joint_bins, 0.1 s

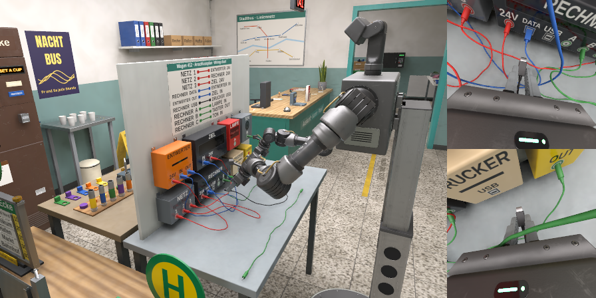R joints 28 5 -9 75 -12 -75 27, 671 -246 947, 45 -4 -89, -11 -99 -1, 15. L joints 38 22 -58 88 -25 -70 88, 624 155 949, 63 7 -78, 11 -99 0, 15. Torso joints 935. Base. Camera -68 1347 1622, 49 -81 -32, -86 -51 -3

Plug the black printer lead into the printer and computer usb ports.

130 127 133 125 121 130 122 0 133 124 131 117 121 135 127 0 127 128 128 128
